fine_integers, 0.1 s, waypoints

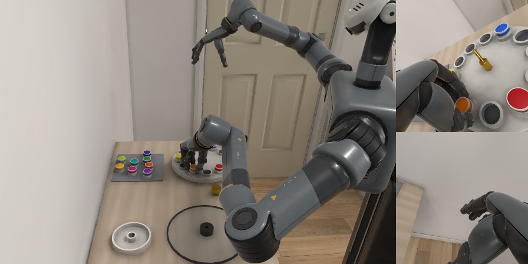R 546 -265 318, 0 0 -100, 100 0 0, 96, tips 17 -13 122, 29 106 124, 6 107 125, -18 107 121. L 501 33 44, 3 2 -100, -77 64 -1, 22, tips 17 -28 123, 25 -67 124, 6 -66 124, -13 -42 57. Base. Camera 233 921 666, 25 -85 -47, -95 -30 4
54598,-26461,31779,-22227,-22195,-1,9600,1685,-1269,12194,2906,10595,12350,560,10698,12462,-1797,10678,12109,50055,3256,4439,-13251,28089,29,2218,1682,-2759,12292,2532,-6671,12412,560,-6583,12368,-1349,-4217,5678,0,0,0

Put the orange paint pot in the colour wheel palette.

54602,-26459,31777,-22227,-22197,-1,9600,1682,-1267,12195,2905,10593,12350,560,10697,12462,-1797,10676,12109,50067,3252,4625,-13285,28136,-28,2434,1682,-2659,12292,2532,-6871,12412,560,-6783,12368,-1328,-4142,5743,-7,0,5
